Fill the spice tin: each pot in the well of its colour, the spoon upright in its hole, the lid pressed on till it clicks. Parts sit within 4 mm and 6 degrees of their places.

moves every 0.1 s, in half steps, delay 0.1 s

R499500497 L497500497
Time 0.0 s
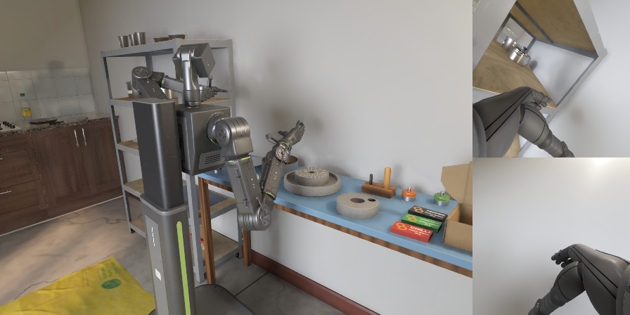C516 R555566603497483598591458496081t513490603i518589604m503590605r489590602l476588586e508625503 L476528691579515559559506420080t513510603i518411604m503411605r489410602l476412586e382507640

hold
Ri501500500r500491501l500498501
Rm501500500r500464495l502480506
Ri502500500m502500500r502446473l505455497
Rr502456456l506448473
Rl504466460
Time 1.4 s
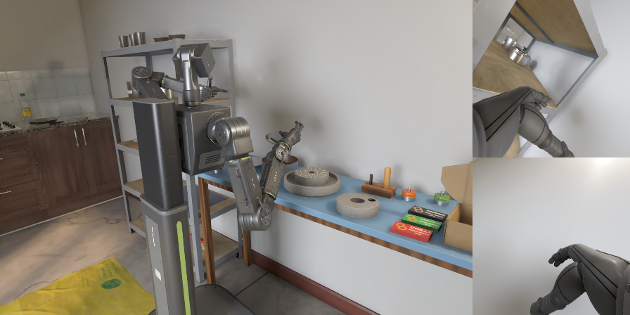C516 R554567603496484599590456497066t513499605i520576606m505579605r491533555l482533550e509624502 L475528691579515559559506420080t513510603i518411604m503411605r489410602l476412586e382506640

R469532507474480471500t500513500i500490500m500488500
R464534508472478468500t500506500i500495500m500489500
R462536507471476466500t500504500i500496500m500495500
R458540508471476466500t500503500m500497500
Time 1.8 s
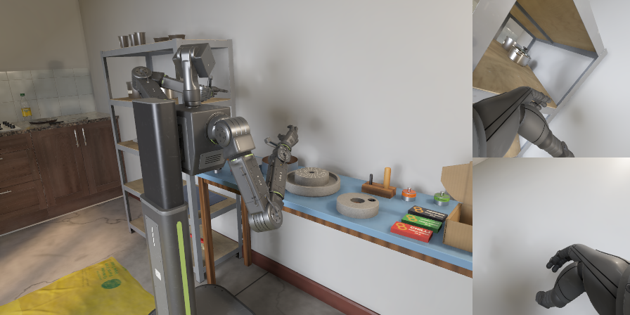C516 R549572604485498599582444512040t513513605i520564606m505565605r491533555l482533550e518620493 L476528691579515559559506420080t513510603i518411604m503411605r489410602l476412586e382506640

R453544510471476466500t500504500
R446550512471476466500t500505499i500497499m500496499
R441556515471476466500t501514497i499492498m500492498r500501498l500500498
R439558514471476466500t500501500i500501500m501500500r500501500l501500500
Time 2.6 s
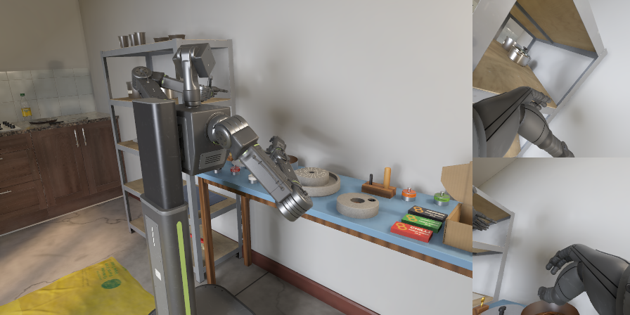C516 R532589609467537587549428549032t513518604i520562605m505562605r491534555l482533550e541603485 L476528691579515559559506420080t513510603i518411604m503411605r489410602l476412586e382506640

R452544512469476465500
R455540511469476465500
R457536510471476466500
R462532509471476466500
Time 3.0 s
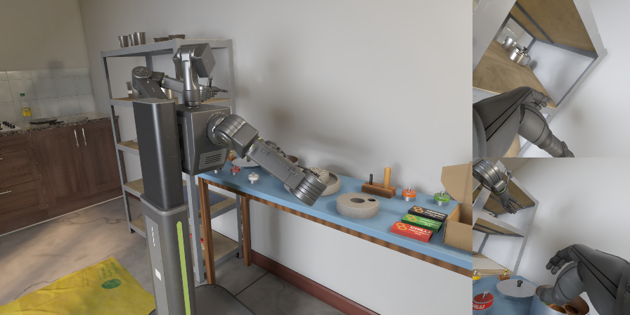C516 R524597611466557575528430566033t513517605i520562605m505562605r491534555l482533550e553592490 L476528691579515559559506420080t513510603i518411604m503411605r489410602l476412586e382506640

R466528508471476466500e566396571
R470524509469476465500e560392577
R475520507469476465500e553382579
R477516505469476465500
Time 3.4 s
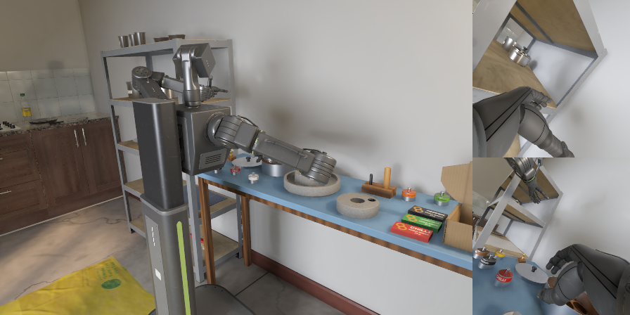C516 R518602612469573561507438578033t513517605i520562605m505562605r491534555l482533550e563577500 L476528691579515559559506420080t513510603i518411604m503411605r489410602l476412586e382506640

R482512505469476465500
R482514505471476466500
R479518506471478466500
R480522504476480469500
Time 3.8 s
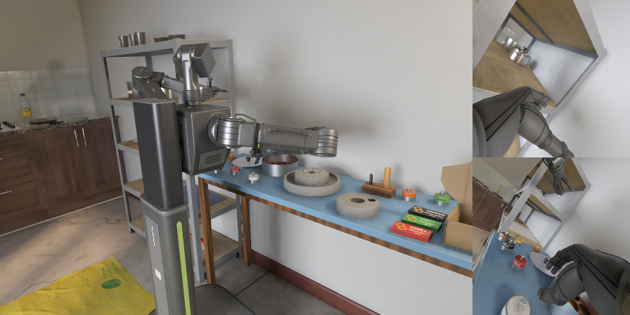C516 R515605613478587544485453587033t513517605i520562605m505562605r491534555l482533550e568560512 L476528691579515559559506420080t513510603i518411604m503411605r489410602l476412586e382506640

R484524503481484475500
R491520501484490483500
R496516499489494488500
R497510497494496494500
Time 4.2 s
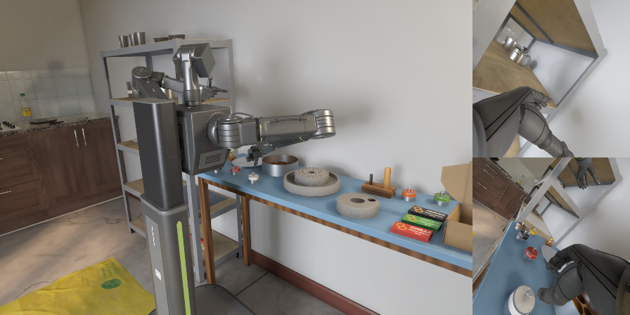C516 R513608613488594531471466589033t513517605i520562605m505562605r491534555l482533550e568548523 L475528691579515559559506420080t513510603i518411604m503411605r489410602l476412586e382506640

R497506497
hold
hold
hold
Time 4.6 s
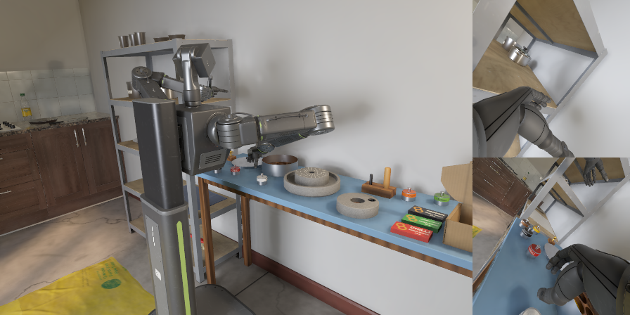C516 R513609613490595529468470590033t513517605i520562605m505562605r491534555l482533550e567545525 L476528691579515559559506420080t513510603i518411604m503411605r489410602l476412586e382506640

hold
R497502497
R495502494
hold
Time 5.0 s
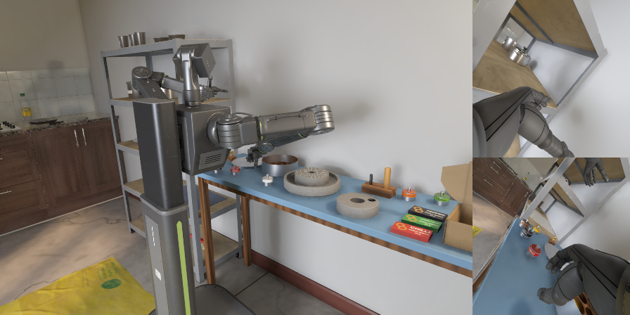C516 R513609613490595528468470590033t513517605i520562605m505562605r491534555l482533550e567545525 L476528691579515559559506420080t513510603i518411604m503411605r489410602l476412586e382507640

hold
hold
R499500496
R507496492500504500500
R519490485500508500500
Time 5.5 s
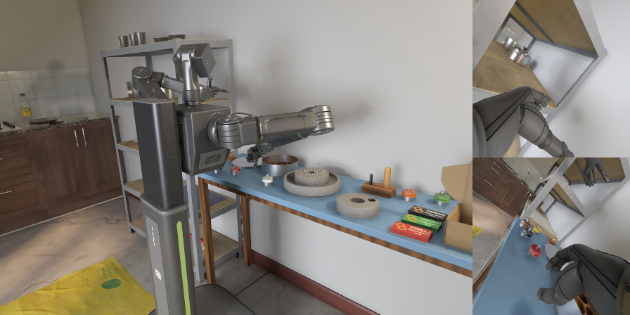C516 R513610613490595529468470590033t513517605i520562605m505562605r491534555l482533550e567545525 L476528691579515559559506420080t513510603i518411604m503411605r489410602l476412586e382507640

R542488473500512500500
R562492463500516500500
R573504456501518498500
R573518456501520498500
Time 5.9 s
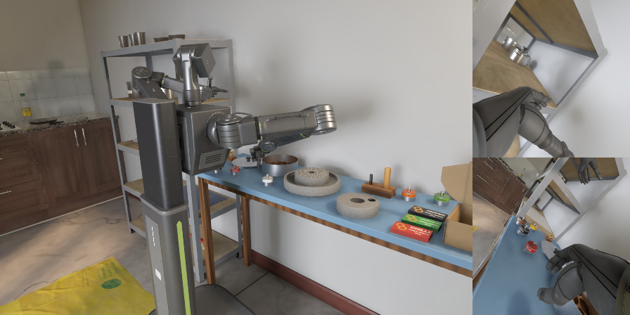C516 R518608610491595529473470591033t513517605i520562605m505562605r491534555l482533550e568544519 L475528691579515559559506420080t513510603i518411604m503411605r489410602l476412586e382507640

R555528465500518500500
R534532477500514500500
R516530488
R504522495500506500500
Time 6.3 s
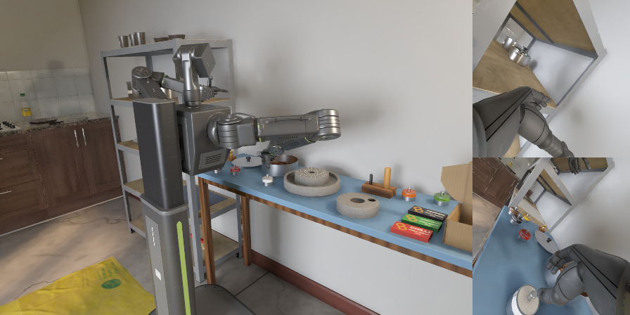C516 R529612604494595530483469594033t513517605i520562605m505562605r491534555l482533550e569548508 L476528691579515559559506420080t513510603i518411604m503411605r489410602l476412586e382507640

R499514497
hold
hold
R499502497
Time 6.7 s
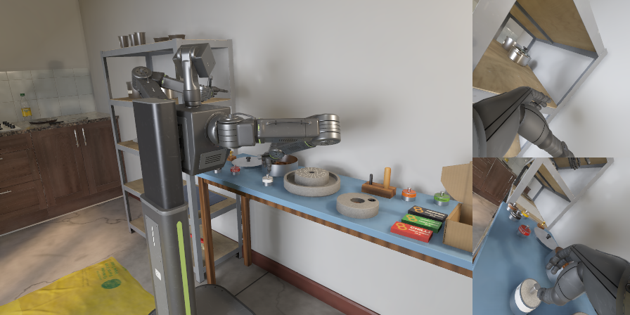C516 R529614604495595530485469594033t513517605i520562605m505562605r491534555l482533550e569550508 L476528691579515559559506420080t513510603i518411604m503411605r489410602l476412586e382506640

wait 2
R499514497t500506500i500495500m500495500
R499528497501500498500e500516513
R497540497t500506500i500495500m500494500
R497546497t500505500i500495500m500494500
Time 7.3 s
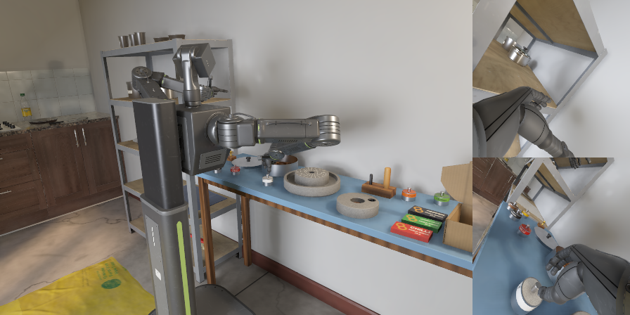C516 R529615604495595530485469594026t513520605i520559605m505559606r491534555l482533550e569552508 L476528691579515559559506420080t513510603i518411604m503411605r489410602l476412586e382507640

R497540497t500504500i500495500m500495500
R498530499t500504500i500495500m500494500
Rt500505500i500495500m500494500
Rt500504500i500495500m500494500
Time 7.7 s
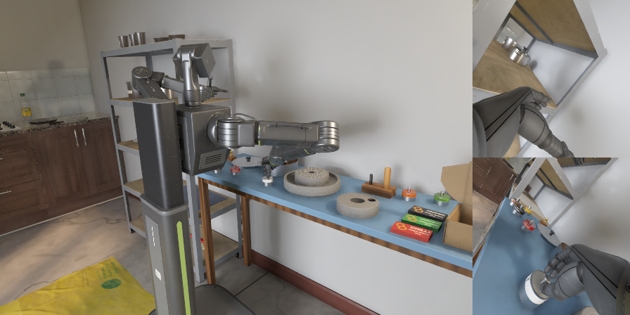C516 R529621604496595530485469594014t513527604i520553605m505553606r491534555l482533550e568556508 L476528691579515559559506420080t513510603i518411604m503411605r489410602l476412586e382507640

Rt500497501i500494500m500494500
R498508499t500500499i500498499m500498498
Rt500505498i499497498m500496497r500500499l500500499
Rt500509497i499496498m500496497r500500497l500500498
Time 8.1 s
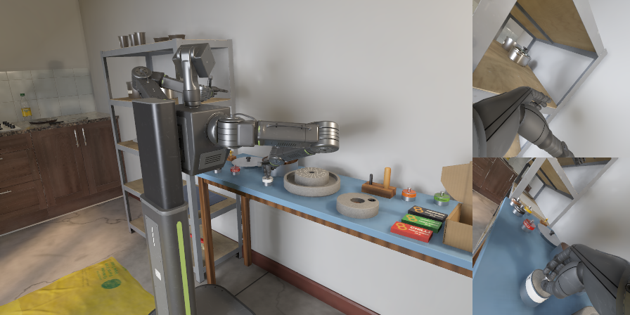C516 R529621604496595530485469594007t513529604i520550606m505548606r491534555l482533550e568557508 L476528691579515559559506420080t513510603i518411604m503411605r489410602l476412586e382507640

Rl501500498
Rt500507498l501500498
R498504499i499495498r500500498l501500498
R498498499
R500484506
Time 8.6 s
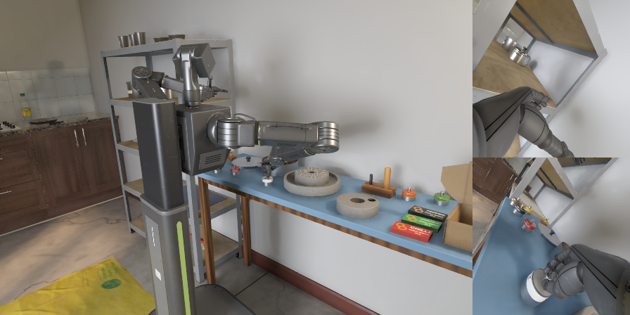C516 R529622604496595530485469594006t513531603i520550605m505549605r492534552l483533547e568557508 L476528691579515559559506420080t513510603i518411604m503411605r489410602l476412586e382507640

R500466519500502500500r500500498l500500498
R503444545500504500500
R506428569502508501500
R509420591502510501500t501508498r500501498l500501498
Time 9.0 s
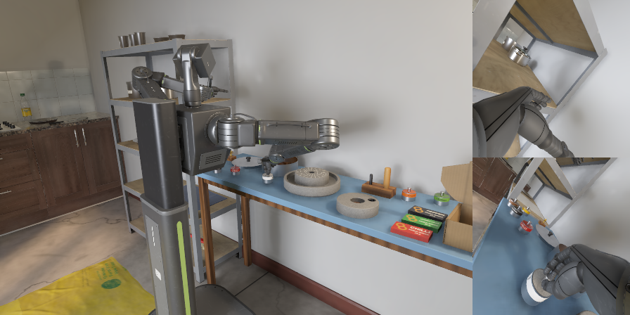C516 R530616608496595530486470594006t513531604i520550605m505549605r492534550l482533545e569551513 L476528691579515559559506420080t513510603i518411604m503411605r489410602l476412586e382507640

R510416602503512499500e489428595
R512420610503512499500e480428605
R510428614503514499500
R511450619503514499500i499496499r500501499l500501499
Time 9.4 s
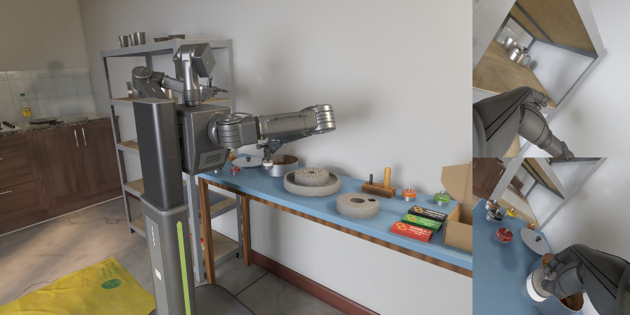C516 R532605622497595531491469595006t513530604i520550605m505549605r492535548l482534544e567543524 L476528691579515559559506420080t513510603i518411604m503411605r489410602l476412586e382506640

R512472617502514501500
R511496598503512499500
R508510574504510499500 L497500497
R505514545
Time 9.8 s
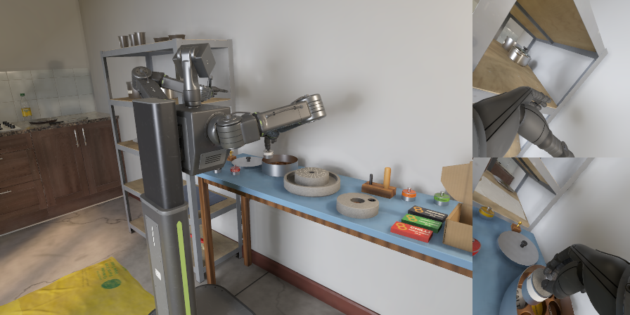C516 R534599641500595531498469595006t513531604i520550605m505549605r492535547l482535543e562537540 L475528691579515559559506420080t513510603i518411604m503411605r489410602l476412586e382506640

R503514524
R501510511502502501500
R499506502
R499502497500502500500
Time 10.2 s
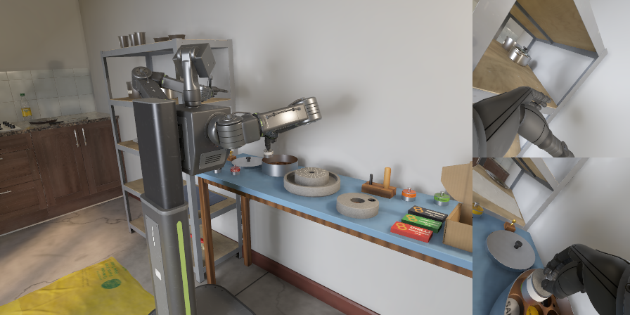C516 R534601648501595533500467595006t513531604i520550605m505549605r492535547l482535543e561540545 L475528691579515559559506420080t513510603i518411604m503411605r489410602l476412586e382507640

hold
hold
hold
R499514496497500501500
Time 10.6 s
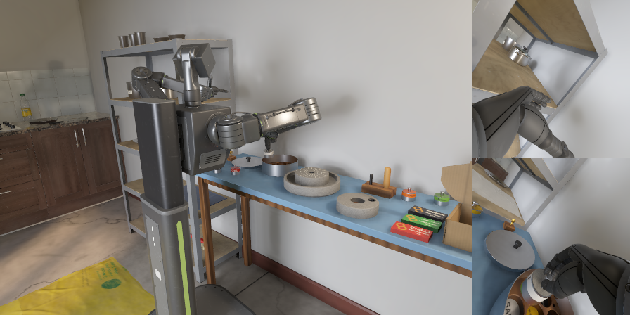C516 R534601648501595532501468595006t513531604i520550605m505549605r492535547l482535543e560541545 L475528691579515559559506420080t513510603i518411604m503411605r489410602l476412586e382507640

R500530494493500502500
R500552492488500505500e487506527
R501568490486500506500
R500572492488500505500
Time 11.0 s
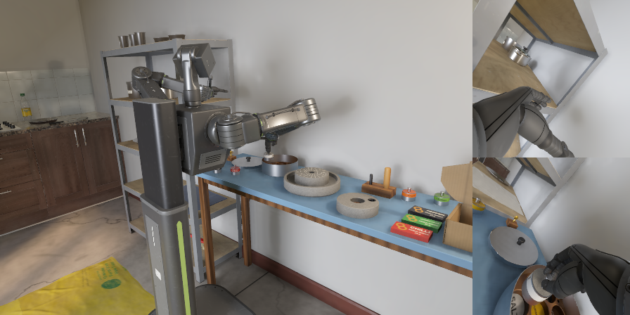C516 R535607648499596528502472596006t513531604i520550605m505549605r492535547l482535543e560542548 L475528691579515559559506420080t513510603i518411604m503411605r489410602l476412586e382507640

R500570492
R499560496
R499552496
R499538496
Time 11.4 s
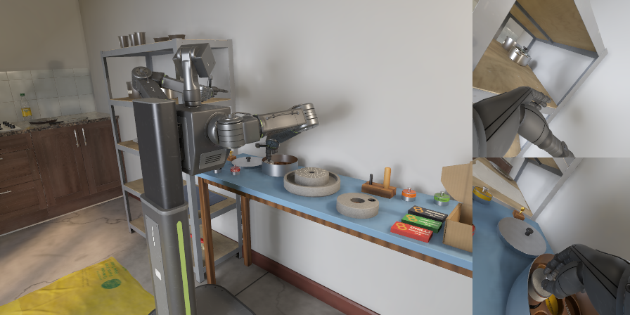C516 R535618647498597524502476597006t513531604i520550605m505549605r492535547l482535543e559548549 L475528691579515559559506420080t513510603i518411604m503411605r489410602l476412586e382507640

R497528495
R497516495500500500500
hold
hold
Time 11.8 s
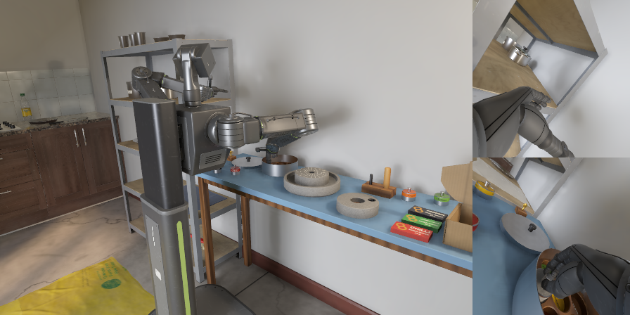C516 R535621647498597524502476597006t513531604i520550605m505549605r492535547l482535543e559551549 L475528691579515559559506420080t513510603i518411604m503411605r489410602l476412586e382507640

R499502496t501506498i499496499m500497499
Rt500502500i500499500m500499500
R499500497t500499500i500501500m500501500
Rt500498500
R499496497t500497500i500502500m500502500
R499492496t500497500i500502500m500502500
R499474497t500494500i500506500m500507500r500500501l500499501
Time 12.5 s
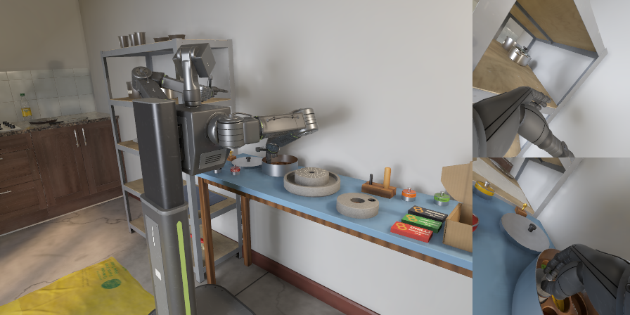C516 R535620647498597524502476597011t513528604i520552606m506551606r492535547l482535543e559551549 L475528691579515559559506420080t513510603i518411604m503411605r489410602l476412586e382507640

R501456504500502500500t500489500i500511499m500511499r500500503
R504440522505512497500t499486501i500513500m500514500r500499503l500498504e488464519
R508436542509522497500i500509500r500499506e483480526
R509448551514526496500t500493500m500506500e482504530
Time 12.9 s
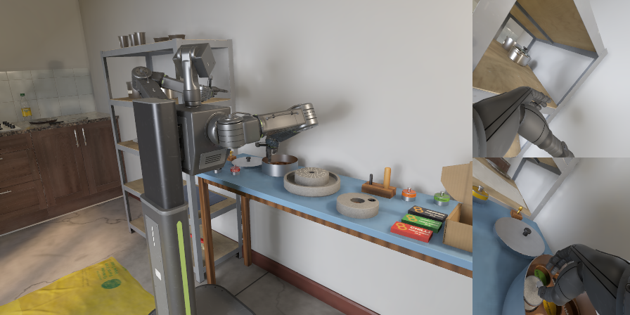C516 R536613649499597525504475597034t513517605i520564605m506563605r492535550l482533545e559546550 L475528691579515559559506420080t513510603i518411604m503411605r489410602l476412586e382507640

R508466549512524495500r500499504e479514535
R506482535509518497500r500500502l501500501
R504492522t500499500l501500501
R503496509505506497500l501500501
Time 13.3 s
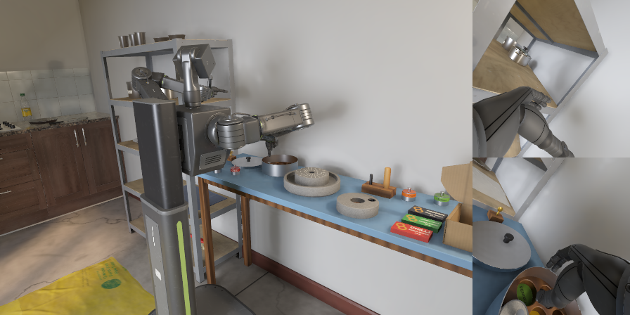C516 R537608657504595531516469594042t513512604i520566605m506567605r492534555l482533547e556547554 L475529691579515559559506420080t513510603i518411604m503411605r489410602l476412586e382507640

Rl500500501
Rl500500502
hold
hold
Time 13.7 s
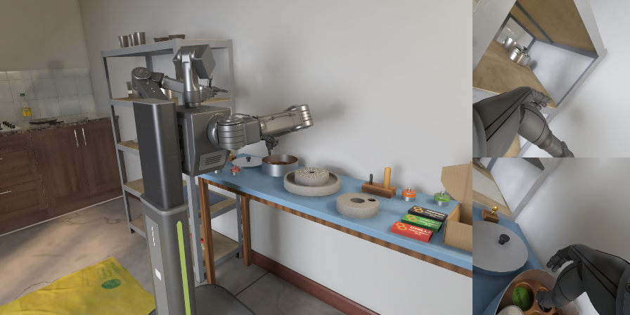C516 R538607659506595532517467593042t513512605i520566605m506567605r492534555l482533549e556548555 L475528691579515559559506420080t513510603i518411604m503411605r489410602l476412586e382507640

Rl500500501
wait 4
B499498503
B496492514
R498500493 B492483529
B489473544
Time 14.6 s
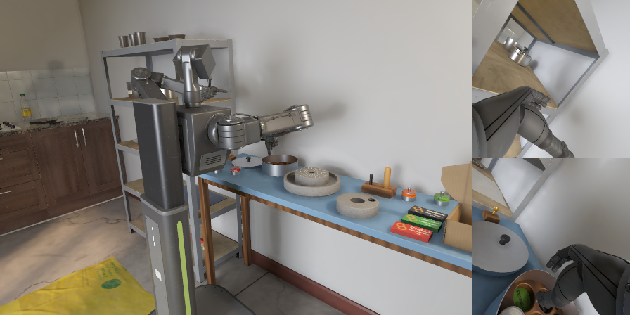C516 R535608659505595532515468593042t513512605i520566605m506567605r492534555l482533550e556548556 L472529691578515561561506421080t513510603i518411604m503411605r489410602l476412586e379507634

B486465556
B483458566
B482454573
B481453576
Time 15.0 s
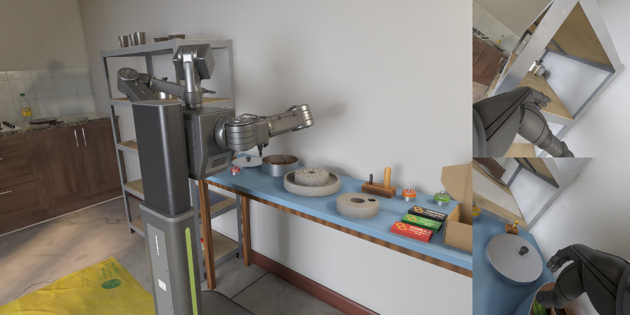C516 R522607657501594533502467594042t513512605i520566605m506567605r492534555l482533550e557548558 L456528679568515571571506430080t513510603i518411604m503411605r489410602l476412586e372507613

B480453577
B482456573
B485460565
B487467554
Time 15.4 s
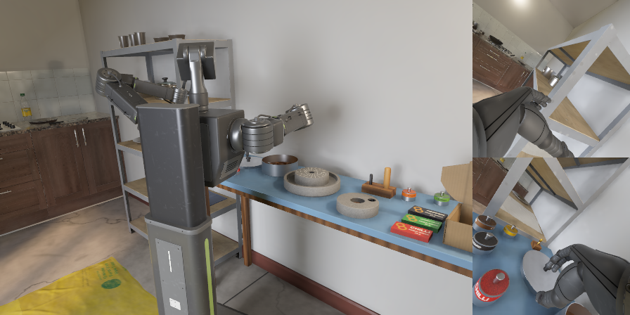C516 R503607651493594532481467593042t513512605i520566605m506567605r492534555l482533550e557548563 L433528658551515584585506447080t513510603i518411604m503411605r489410602l476412586e365507578

B489474541
B493483527
B497493512
hold
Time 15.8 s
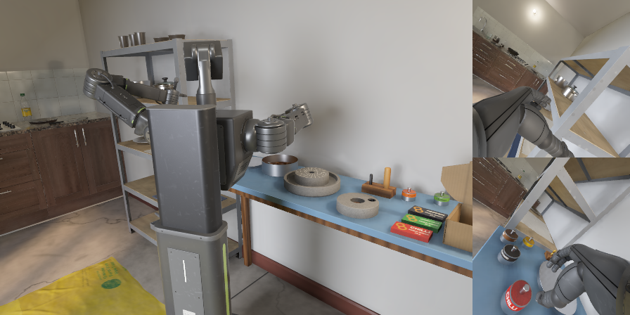C516 R493607646489594531470467590042t513512605i520566605m506567605r492534555l482533550e557548565 L423528645540515590591506458080t513510603i518411604m503411605r489410602l476412586e365508556

hold
hold
hold
hold
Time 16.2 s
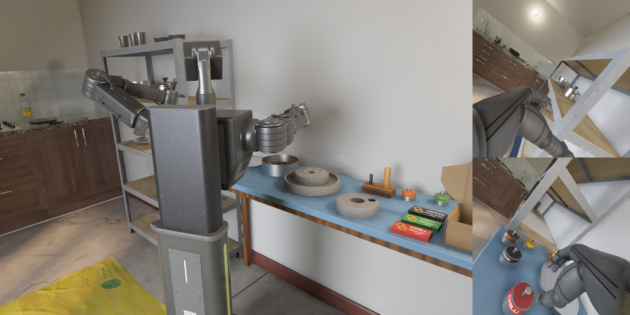C516 R492607646489595531470467589042t513512605i520566605m506567605r492534555l482533550e557548566 L422528645540515590591506459080t513510603i518411604m503411605r489410602l476412586e365508555

hold
hold
hold
hold
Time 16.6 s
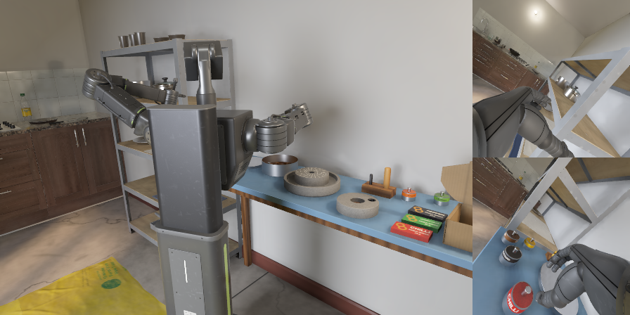C516 R492607646489595531470467589042t513512605i520566605m506567605r492534555l482533550e557548566 L422528645540515590591506459080t513510603i518411604m503411605r489410602l476412586e365508555

R496514499t500505500i500495500m500495500
R491530501
R487550502t500505500i500495500m500495500
R484564503500498500500t500504500i500495500m500495500
